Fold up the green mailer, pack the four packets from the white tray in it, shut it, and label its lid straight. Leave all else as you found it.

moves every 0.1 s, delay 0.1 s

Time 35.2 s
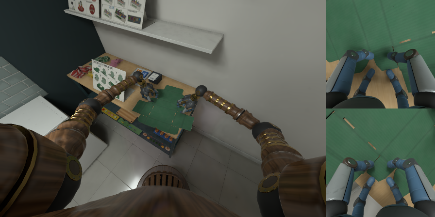C555 R546709398468594512536500593060t500460679i539500679m500539679r461500679e629630304 L473709430532595503507501400060t500540679i539500679m500460679r459497679e401624337 E505555

R510502507500490501500 L506502477499490498500r504508500e488511486
R505502509500490501500r498502501 L502502479499490498500r504508500
R502502510501490501500 L499502481499490498500
R497502512501490501500r499504501 L497502482499490498500r503508499
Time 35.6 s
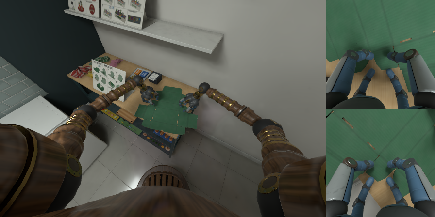C555 R552709401467594506520501598060t500460679i539500679m500539679r459497679e629627307 L475709421532594509524501403060t500540679i539500679m500460679r460499679e394629330 E505555

R495502512501490501500 L495502484499490499500
R498502507r500505501e492495512 L494501489499494499500
R503501501 L494500495
R507499498r500504501 L494497498r502503500
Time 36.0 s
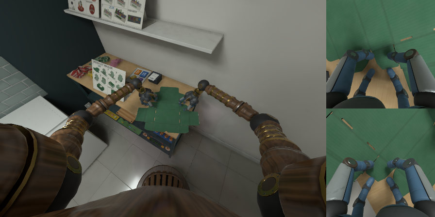C555 R552709405467594503509500600060t500460679i539500679m500539679r460500679e626624313 L472709416531594512534501406060t500540679i539500679m500460679r462504679e389633323 E505555

R508495497 L494491497r500502500
R509487498 L498480494r499496500e493493501
R508481498r500498500 L502472491r498494500e493490503
R505486498r501497499 L502480493
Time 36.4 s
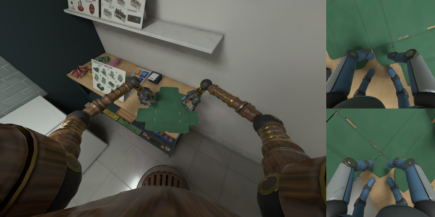C555 R555705404466594504510499600060t500460679i539500679m500539679r460503680e628623311 L470703414532594512534500406060t500540679i539500679m500460679r462504679e386632321 E505555

Lr498497500
L500500499
hold
L500499498500501500500
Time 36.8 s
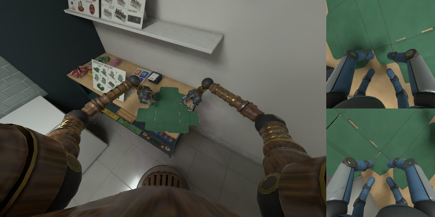C555 R556703404465594504510500600060t500460679i539500679m500539679r461500679e630622311 L471700413532594512534500406060t500540679i539500679m500460679r460500679e384631322 E505555

R501500499500504499500 L505498492502507499500
R501500500499509499500 L510498486505514499500
R501501501499512499500 L512498484506518499500
R501501501500511499500 L513498484505518499500e499497502
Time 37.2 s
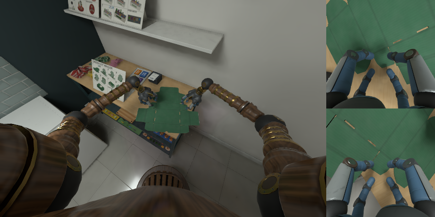C555 R556704405467594505516500599060t500460679i539500679m500539679r461500679e630622310 L473700410534593511524503403060t500540679i539500679m500460679r460500679e384631320 E505555

R501501500500506499500 L513498484505518499500
L512497484505518499500
L512497484504518499500
L512497485504518499500
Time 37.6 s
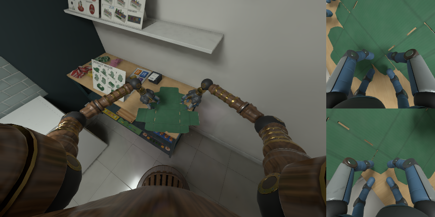C555 R557704406468595508526501597060t500460679i539500679m500539679r461500679e630623309 L479699402538592508493512401060t500540679i539500679m500460679r460500679e382631319 E505555

L513498484505518499500
L512498484505518499500e500496504
L512498485505518499500e500495505
L512497485505518499500e502497505
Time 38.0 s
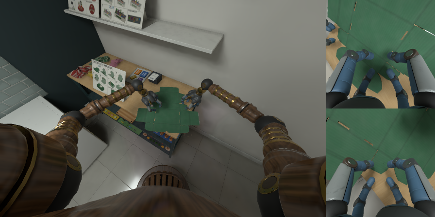C555 R557704406468595508526501597060t500460679i539500679m500539679r461500679e630623309 L484698397541591505469519407060t500540679i539500679m500460679r460500679e381630320 E505555

L513498484504518499500e503498504
L512497484504517498500e503497505
L513497484505517498500
L514499483505517499500
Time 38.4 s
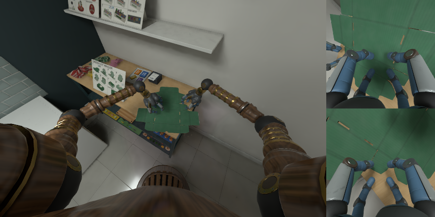C555 R557704406468595508526501597060t500460679i539500679m500539679r461500679e630623309 L491697389543590500443527422060t500540679i539500679m500460679r460500679e381628321 E505555

L518506479503512498500
L521514476502507497500
L518522481501503497500
L511525489e510512496
